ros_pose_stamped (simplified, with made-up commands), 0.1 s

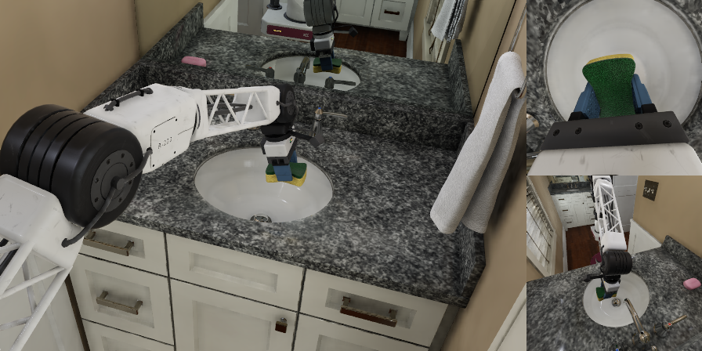R 1117 -262 953, 0 -28 -96, -100 1 0, 48. Camera 106 -446 1730, 77 19 -62, 28 -96 5
pose: {position: {x: 1.1173, y: -0.2619, z: 0.9527}, orientation: {x: 0.698, y: -0.702, z: 0.101, w: 0.102}}
gripper: {position: 0.0480}

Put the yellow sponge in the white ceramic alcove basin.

pose: {position: {x: 1.1179, y: -0.2553, z: 0.9072}, orientation: {x: 0.693, y: -0.691, z: 0.145, w: 0.146}}
gripper: {position: 0.0448}
